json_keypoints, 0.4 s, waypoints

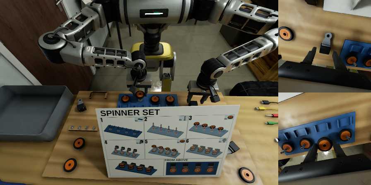R 302 -62 78, 0 0 -100, 0 -100 0, 49. L 331 215 64, 0 0 -100, -6 -100 0, 54. Base. Camera 701 -24 593, -62 -6 -78, -5 100 -4
{"right": {"points": [302.2, -61.3, 198.3, 302.1, -27.1, 78.2, 302.3, -96.2, 78.4]}, "left": {"points": [331.4, 215.0, 183.8, 329.2, 177.7, 63.8, 333.4, 251.8, 63.8]}, "base": [0.0, 0.0, 0.000]}

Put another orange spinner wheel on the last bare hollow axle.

{"right": {"points": [302.0, -60.9, 162.8, 302.0, -31.6, 42.8, 302.1, -90.8, 42.9]}, "left": {"points": [332.9, 213.7, 159.0, 330.4, 176.9, 38.9, 334.6, 251.0, 39.1]}}
